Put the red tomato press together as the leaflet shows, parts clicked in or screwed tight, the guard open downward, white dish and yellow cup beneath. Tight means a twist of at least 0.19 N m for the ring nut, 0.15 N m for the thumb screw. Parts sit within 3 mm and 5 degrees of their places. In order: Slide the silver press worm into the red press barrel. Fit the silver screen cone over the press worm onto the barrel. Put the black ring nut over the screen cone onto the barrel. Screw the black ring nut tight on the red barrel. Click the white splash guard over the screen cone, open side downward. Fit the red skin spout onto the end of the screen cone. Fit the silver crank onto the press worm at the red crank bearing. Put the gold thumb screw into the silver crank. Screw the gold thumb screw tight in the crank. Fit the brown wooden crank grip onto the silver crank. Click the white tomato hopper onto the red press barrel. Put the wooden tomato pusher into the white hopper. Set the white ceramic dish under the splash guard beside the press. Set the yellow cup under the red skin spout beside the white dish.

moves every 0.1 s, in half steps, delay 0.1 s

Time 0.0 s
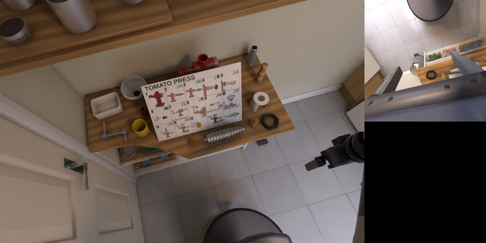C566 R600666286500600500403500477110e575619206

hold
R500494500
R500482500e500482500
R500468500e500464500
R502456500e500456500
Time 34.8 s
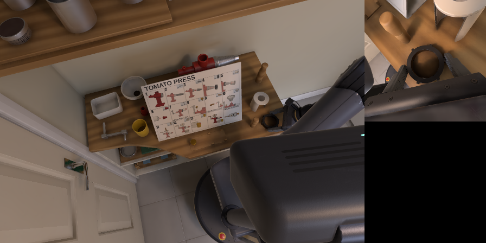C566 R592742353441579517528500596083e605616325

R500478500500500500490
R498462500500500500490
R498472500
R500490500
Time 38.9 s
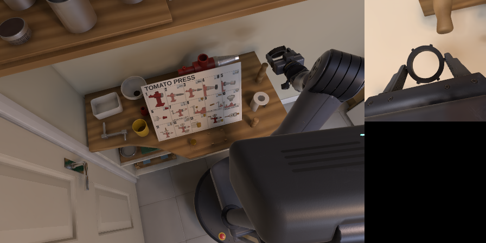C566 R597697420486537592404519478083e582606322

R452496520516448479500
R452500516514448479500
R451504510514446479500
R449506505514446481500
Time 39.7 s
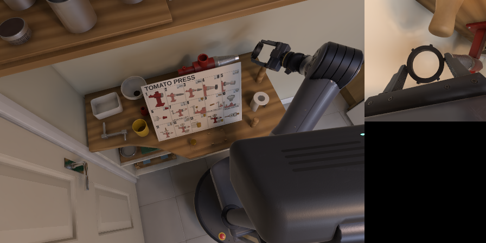C566 R575700425430533563459553426083e590616337

R452514496512446479500
R452516494510446481500
R455516492510448481500
R459514492510452483500
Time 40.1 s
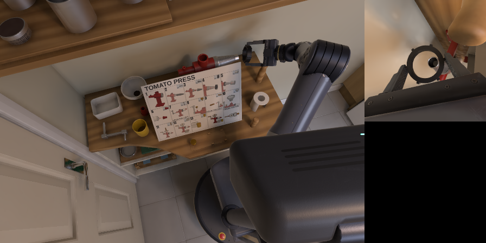C566 R566703424416541537495562422083e589622345

R474508494505470488500
hold
hold
hold
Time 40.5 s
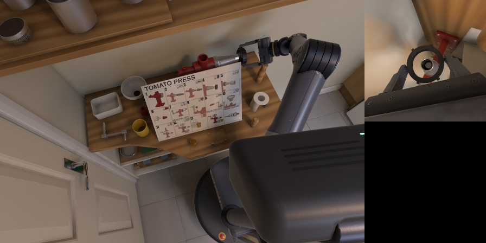C566 R560705423414547519519565426083e587625349

R472498493
R447498487
R437498482
R439500482
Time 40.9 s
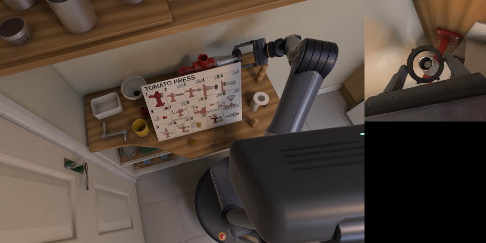C566 R554705422414547519519565426083e584624348

R439500482
R441498483
R443498485
R449498485
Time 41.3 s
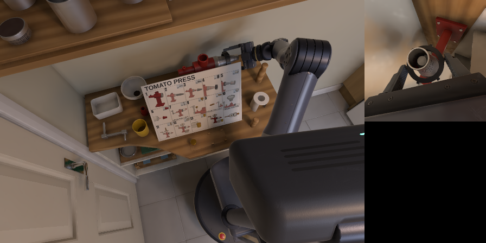C566 R539705418414547519519565426083e577620346

R463498489
R475498492
R488498495
hold
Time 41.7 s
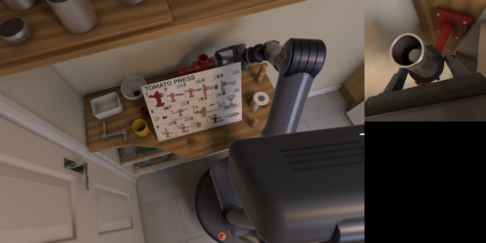C566 R532705416414547519519565426083e573618345

R498498498500500502500
hold
R498498498494500499500
R498498498466500493500
R498498496439500486500
R498498496427500483500
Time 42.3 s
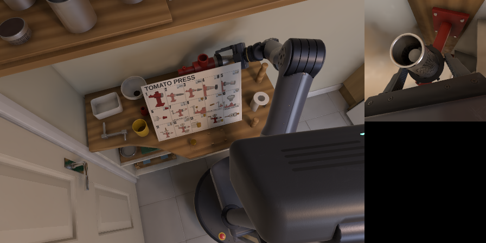C566 R532705416415552513521555419083e572619345

R498498496421500483500
R498498496421500483500
R499498494423500483500
R499496494421500483500
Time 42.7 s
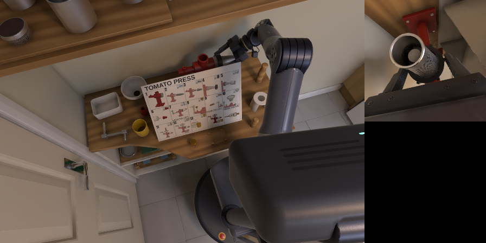C566 R532705416424562480525500403083e570627354

R499496494427500483513
R499496494455500490500
hold
hold
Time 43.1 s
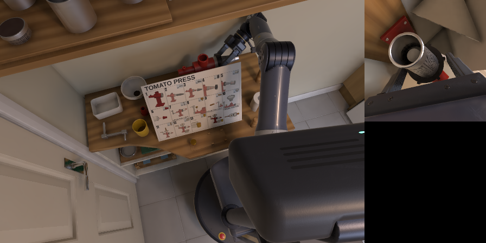C566 R531705415431554451522451415093e568641365

R502502500506500503500
R500502502537500509500
R500498500571500518500
R502496498586502522500
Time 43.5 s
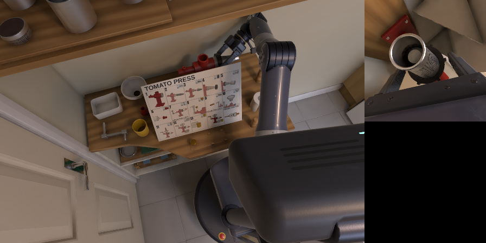C566 R531706415429556457523462411096e568638363

R502498500588502522500
R500498502591500520500
R502498502589500520500
R502498500588500522500
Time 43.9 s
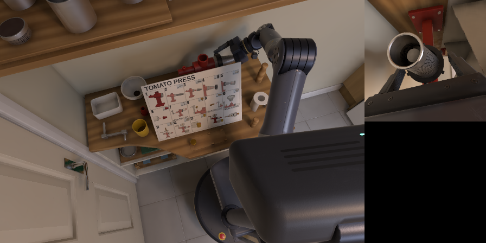C566 R531705416419558498524529407096e571622349

R502498500588500522500
R500496502589500520500
R500496502589500520500
R500496500588500522500
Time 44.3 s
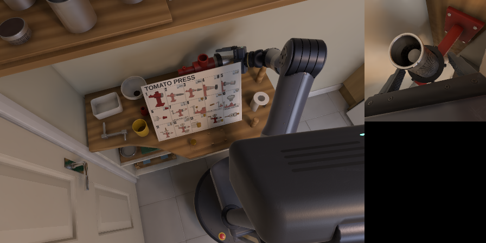C566 R531705416410533530513584447096e574620346

R502496500584502522460
R502498500553502513460
R500498498518500504460
R500496498504500500460
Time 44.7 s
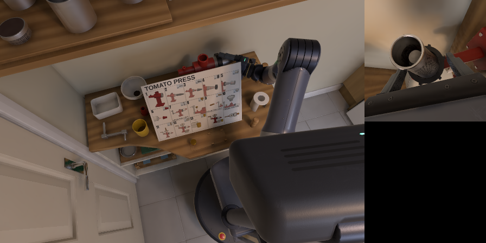C566 R531705416408501540500600499085e577629355

R500496498502500500490
R500496498500500500490
R500496498494498499490
R498498498463498491500
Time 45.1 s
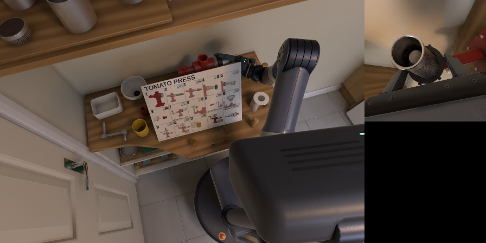C566 R531705416408500540500600501083e577629355

R498498496429498484500
R498500496415498480500
R498498496413498480500
R499498494411500480500
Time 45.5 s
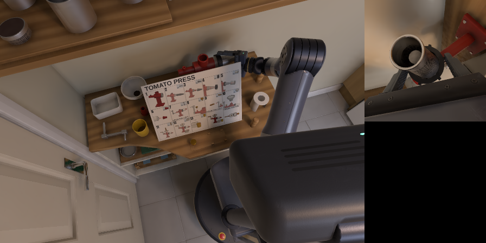C566 R531705416410527534511590457083e575621347

R499498494413500480500
R499498494413498480500
R499496494411498480500
R499496494413500480500
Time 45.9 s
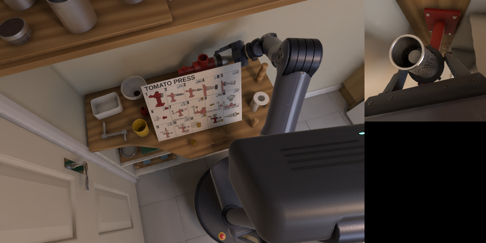C566 R531706416416554509522548415083e572620347

R497494494413500480500
R497494494411500480500
R499494494417500480500
R499494494449500489500
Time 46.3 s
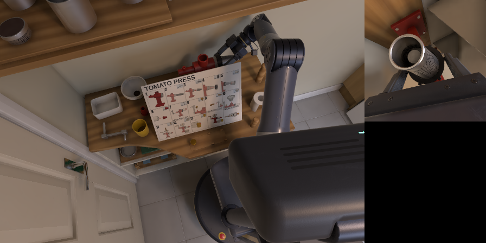C566 R532706415427560469524480405083e569634360

R498494496
hold
hold
R498496498537500511513
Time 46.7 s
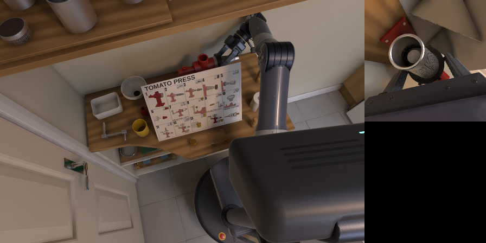C566 R532706415431554451521451416083e568642365

R496496498574500521500
R498496500586500524500
R502500502588500522500
R502500502588500522500
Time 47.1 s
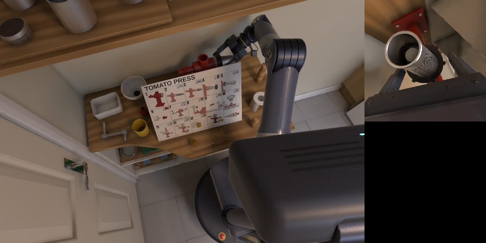C566 R531705415424561477525495403096e570628355

R502498500588500522500
R500496500588502522500
R500496500590502522500
R500498500591500520500
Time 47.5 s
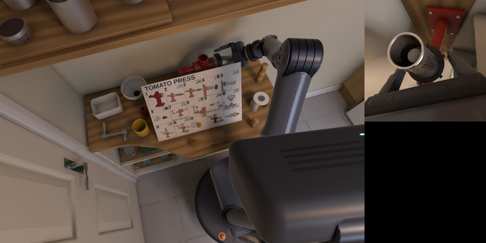C566 R531705416414548516519560422096e573619346

R502498500591500520500
R502496500590500522500
R502496500584500522460
R502496500551502513460
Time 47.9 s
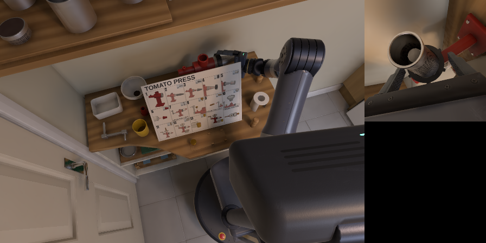C566 R531705416409519536508595469096e576624351

R500496500518500504460
R498496498504500500460
R498496498494500499490
R498498498463498491490
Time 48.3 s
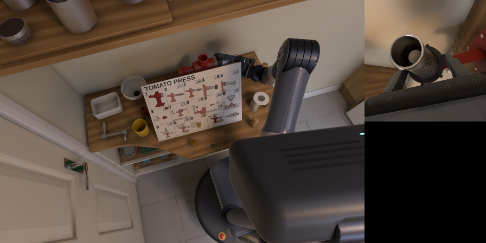C566 R531705416408500540500600500083e577629355

R498498496429498484490
R496500496415498480500
R496498496414498478500
R496498496412500478500
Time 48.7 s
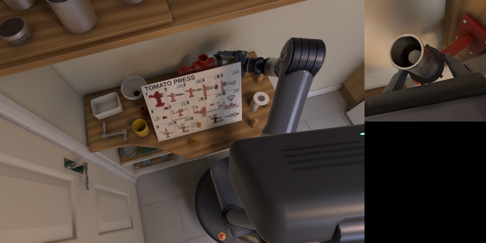C566 R531705416410527534511590457083e575621348

R497498494412500478500
R497498494413498480500
R497496494413498480500
R497496494413498480500
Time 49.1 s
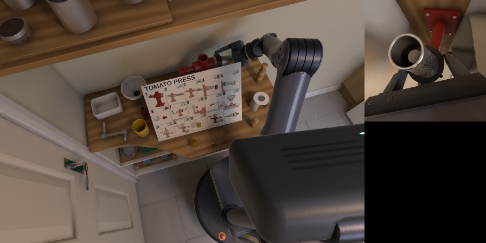C566 R531706416417556504523540411082e571620347

R497496494411498480500
R497494494411500480500
R497494494417500480514
R497494494449498489500
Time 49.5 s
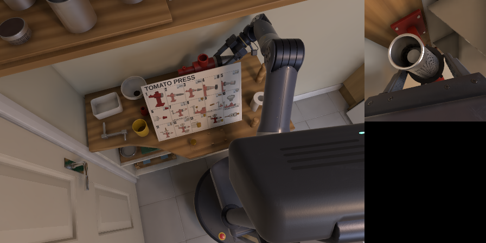C566 R531706415428559464523472407082e569634360

R498498496482500496500
hold
R500500498506500503500
R500502500537500511500
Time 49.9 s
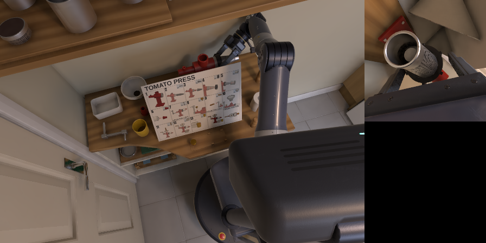C566 R531705415431553451521450416096e568641365

R500500500571500518500
R502496498587500520500
R502498500589500520500
R500498502588500522500
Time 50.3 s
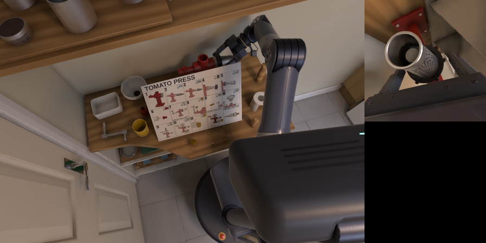C566 R531705415424561477525495403096e569628355

R500498502588500522500
R502498500591500520500
R502498500591500520500
R500496502588500522500
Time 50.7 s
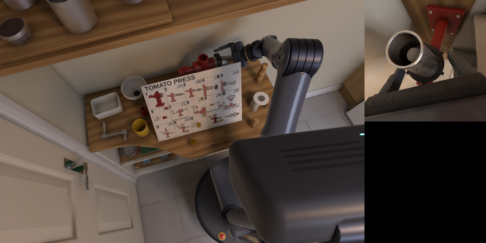C566 R530705416415551511521553418096e572619345

R500496502588500522500
R502496500590500522500
R502496500584502522460
R502498500551502513460
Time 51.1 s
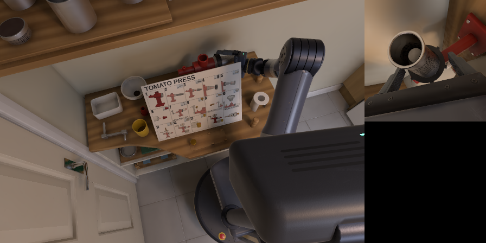C566 R531705416408514538506597478096e576624351

R500498498518500504460
R500496498504500500460
R500496498502500500460
R500496498500500500490
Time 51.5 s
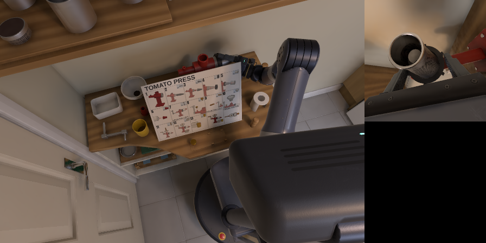C566 R531705416408500540500600500081e577629355

R500496498494498499490
R498498498463498493490
R498498496429500484500
R498500496415500480500
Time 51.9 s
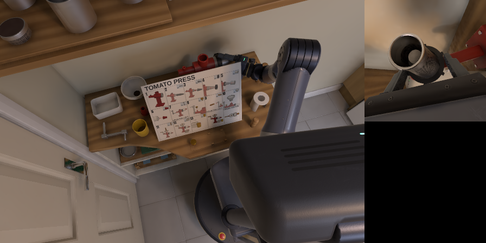C566 R531705416408504539502600494080e577626353

R498498496411500480500
R498498496413500480500
R499498494413500480500
R499498494414500478500
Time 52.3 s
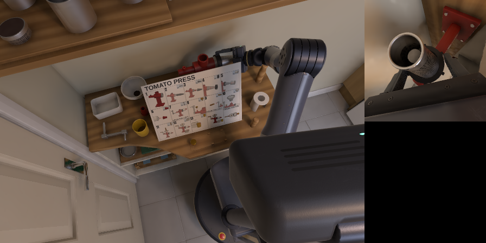C566 R531705416412541524517574435080e573618345

R499500494412498478490
R499500494412498478490
R499500492412498478490
R499500492413500480500
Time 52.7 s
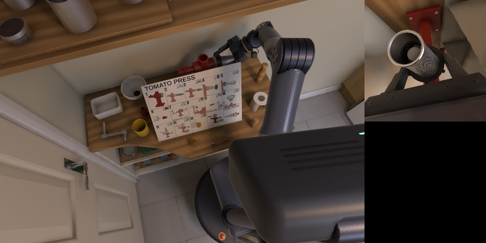C566 R531705416421560489524515404077e570625353

R499500492417500480500
R499502490447498487500
hold
hold
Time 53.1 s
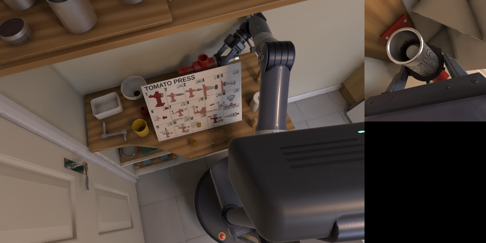C566 R531705416430554453521453414076e568641365

hold
hold
hold
R499502492535500509521
R499502494572500521500
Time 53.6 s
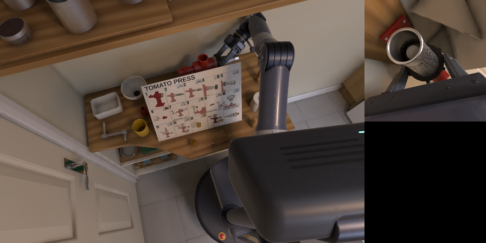C566 R531705416431554452521451415076e568641365

R498500496588498522500
R502500502589500520500
R502500502588500522500
R502498500588500522500
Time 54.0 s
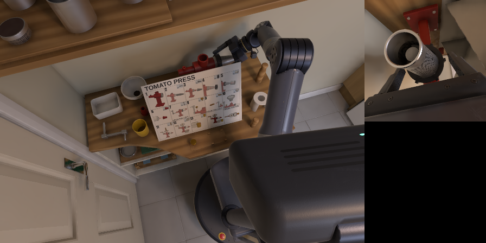C566 R530705415420559492524520405097e570624352

R500496500591500520500
R500496500589500520500
R500498500588500522500
R502498500588500522500
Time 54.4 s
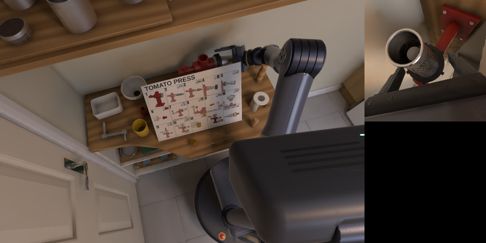C566 R530705416412542523517573433097e573618345

R502496502590500522500
R500496500585502520460
R502498500553502513460
R502498498518500506460
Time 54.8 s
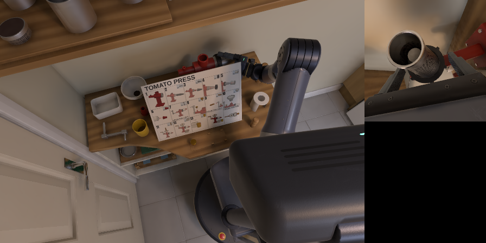C566 R530705416408502540501600497092e576627354

R500496498504500502460
R498498498500500500460
R498496498500500500490
R498496498494500499490
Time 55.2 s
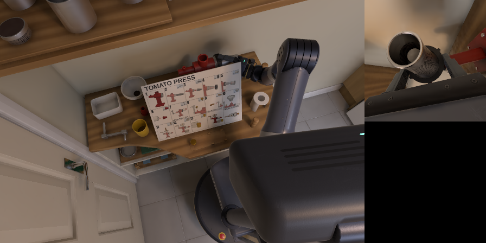C566 R531705416408500540500600500075e577629355

R498498498463498491490
R498498498429498484500
R498498498415498480500
R498498496414500478500
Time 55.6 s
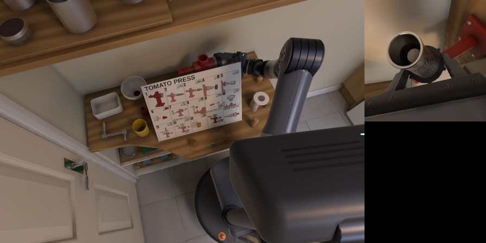C566 R531705416409522535509593464075e576623350

R498498496414500478500
R498498496412500478500
R496498496414500478500
R497498494412500478500
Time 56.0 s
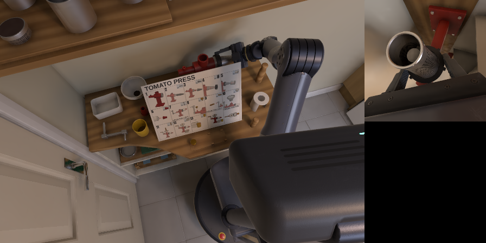C566 R531705416415551513521555419075e572619346

R497498494413498480500
R497496494413498480500
R497496494411500480500
R499496494419500481522
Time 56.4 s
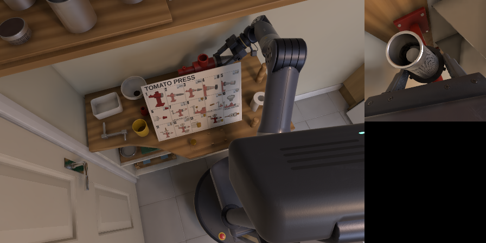C566 R531705415426560469524480405075e569629356

R499496494449498489500
R499496494482500496500
hold
R500500498500500502500
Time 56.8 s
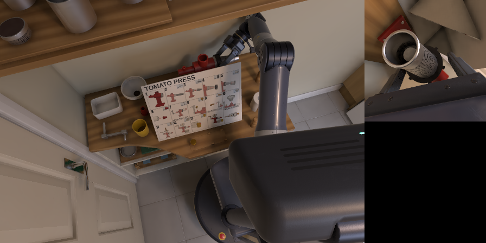C566 R531705415431553451521450416094e567641365

hold
R500500500508500503500
R500500500537500509500
R500498500571500518500
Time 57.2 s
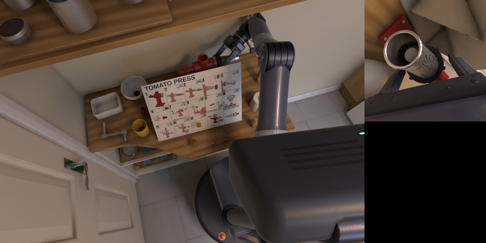C566 R530705415430554454522455413097e567641365

R500496498588500522500
R502498500589500520500
R502500502591502520500
R500498502590502522500
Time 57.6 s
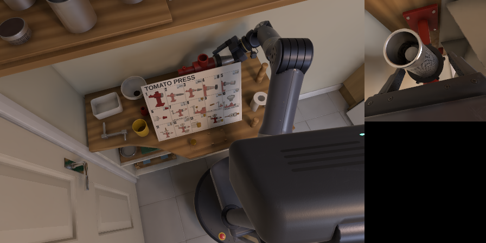C566 R530705415420559492524521405097e570624352

R500496500588500522500
R502498500589500520500
R502498500589500520500
R500496500588500522500
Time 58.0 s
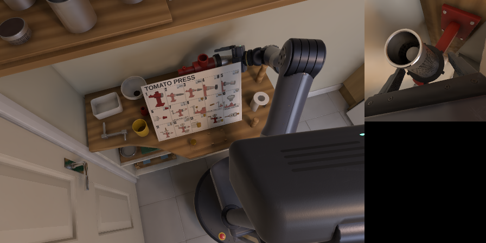C566 R530705416412542523517573433097e573618345

R500496502590500522500
R500496500585500520460
R502498498551502513460
R502498498520500506460
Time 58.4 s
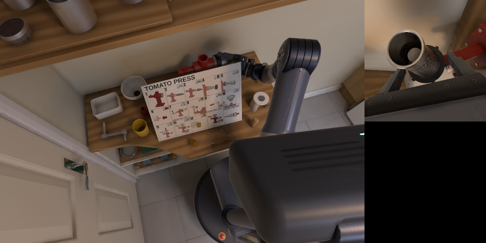C566 R530705416408502540501600497089e576627353

R500496498504500500460
R500494500500500500460
R500494500500500500490
R500496500494500499490
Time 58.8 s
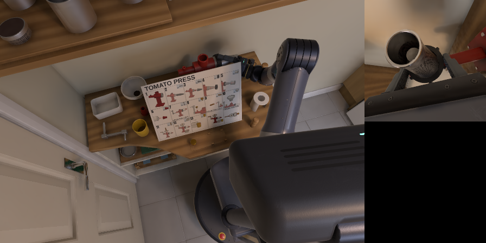C566 R530705416408500540500600500076e577629355

R498496500465498491490
R498498500429498484500
R498498498416500478500
R498498498412500478500
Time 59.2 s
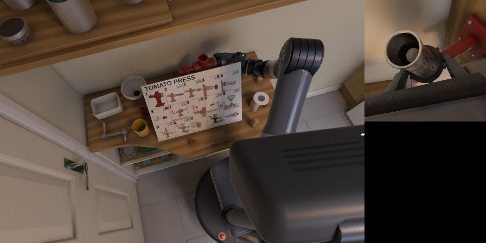C566 R530705416409522535509593465076e576623350

R498498498412500478500
R498498496414500478500
R498498496412500478500
R498498496412498478500
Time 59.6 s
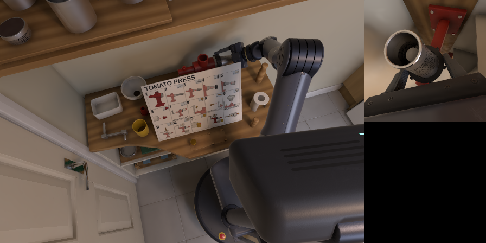C566 R530705415416553509521548415076e572619345

R498498496412498478500
R499498494412498478500
R499496494412498478500
R499496494417498480500
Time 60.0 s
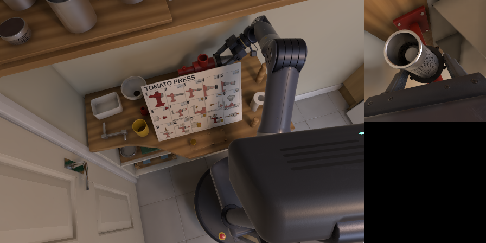C566 R530705415425561474524489404076e569629356

R499496494451498488500
R499496494482498496500
hold
hold
